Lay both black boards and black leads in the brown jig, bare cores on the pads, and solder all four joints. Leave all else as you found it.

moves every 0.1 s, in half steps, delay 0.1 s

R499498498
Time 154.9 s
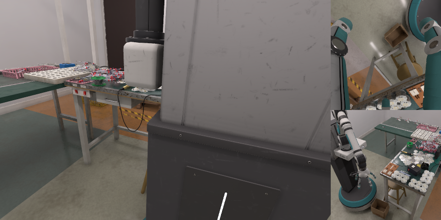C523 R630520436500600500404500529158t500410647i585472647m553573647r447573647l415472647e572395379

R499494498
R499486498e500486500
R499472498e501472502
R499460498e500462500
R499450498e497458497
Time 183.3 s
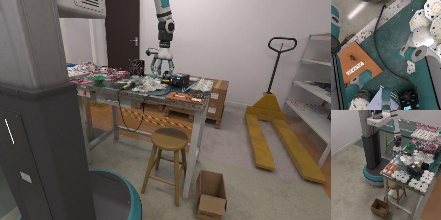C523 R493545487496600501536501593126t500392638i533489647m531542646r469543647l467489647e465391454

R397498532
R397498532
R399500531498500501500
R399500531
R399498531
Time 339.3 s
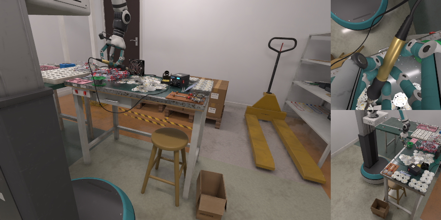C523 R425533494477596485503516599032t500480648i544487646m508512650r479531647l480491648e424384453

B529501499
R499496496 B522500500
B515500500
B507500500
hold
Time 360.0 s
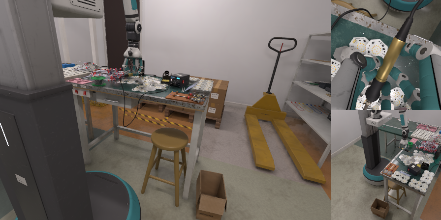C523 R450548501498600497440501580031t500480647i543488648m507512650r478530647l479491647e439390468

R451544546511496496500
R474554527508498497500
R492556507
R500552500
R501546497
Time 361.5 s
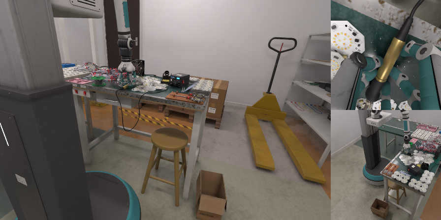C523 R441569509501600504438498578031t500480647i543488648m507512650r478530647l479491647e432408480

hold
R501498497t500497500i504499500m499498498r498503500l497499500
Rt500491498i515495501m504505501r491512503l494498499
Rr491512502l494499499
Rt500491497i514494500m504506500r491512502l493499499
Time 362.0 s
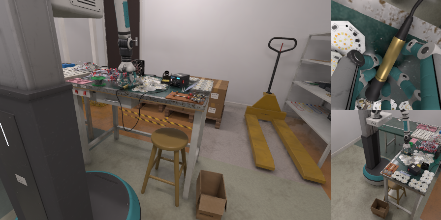C523 R441569509501600504438498578041t500475646i549487649m509513649r474536649l476490647e432409480

Rt500488500i515494499m503504500r493510499l491498501
Rt500492502i515494499m501502500r493509499l493498501
R501500497i515494498m500500501r494509498l496499501
Ri508497499r495507499
Ri498501500m499499500
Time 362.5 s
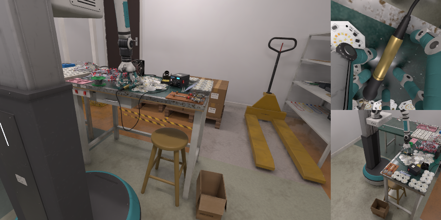C523 R441569509501600504438498578064t500463646i570478648m512518650r464551648l467488647e432409480

Ri493503501m498498500
Rt500501500i492504501
Rm497498499
R501500497m497498498
R501494497t500495497i535487491m509512494r514480496l451485500
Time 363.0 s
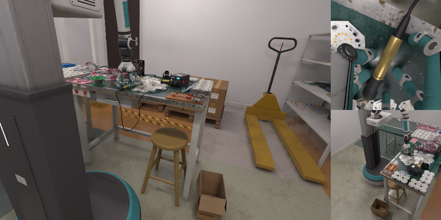C523 R441569509501600504438498578065t500464647i564482648m510516650r461554648l467488647e432408480

R501474497t500491500i545483484m521526497r512483499l423477484
R501454497t500488501i538485485m517520498r508489499
R499438498t500488502i518493489m514518500r499502501
R499426498t500489500i510497492m509511499r495507500l486495490
R502416499t500489500m508511500r493509500l493498495
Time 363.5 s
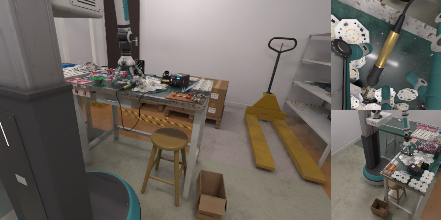C523 R441558509501600504438498578082t500450647i608465634m528539647r471540647l392465633e432401476

R501412497t500489500m508510500r493509500
R501418497t500489500m507510500r493509500
R501432497t500489500m507510500r493510500l499500499
R502448499t500488500m507510500r493510500l498499498
R501464497t500488500m507510500r493510500
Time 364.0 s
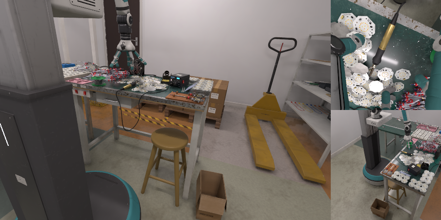C523 R441537509501600504438498578117t500433647i613464629m539554647r461554647l389464631e428383466

Rt500488500m507510500r493509500
Rt500489500m507509500r493509500l500500499
Rt500491500m507509500r493509500
R501498497t500492500m506508499r494509499
Rt500494500m504505500
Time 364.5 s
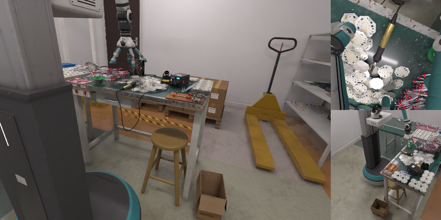C523 R441534509501600504438498578154t500415647i613464629m550569647r450569647l388464630e428380464

Rt500496500l500500501
hold
Rl500500501
hold
hold
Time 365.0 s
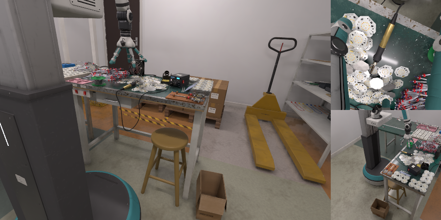C523 R441534509501600504438498578158t500410647i613464629m553573647r447573646l388464630e428380464

Rl499500499
hold
hold
Rl498499498
hold
hold
Rl499500499
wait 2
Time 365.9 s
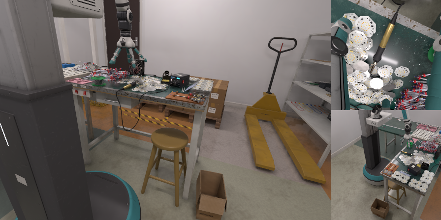C523 R441534509501600504438498578158t500410647i613464629m553573647r447573646l387463629e428380464

hold
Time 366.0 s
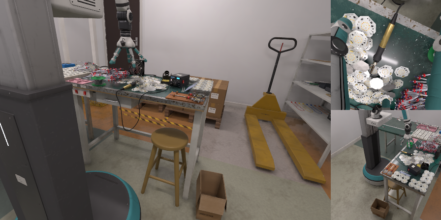C523 R441534509501600504438498578158t500410647i613464629m553573647r447573646l388464630e428380464

hold
Rl498499498
hold
hold
Rl500500499
hold
hold
Rl497499497
Rl496499496
Rl496499496
Rl496499496
done
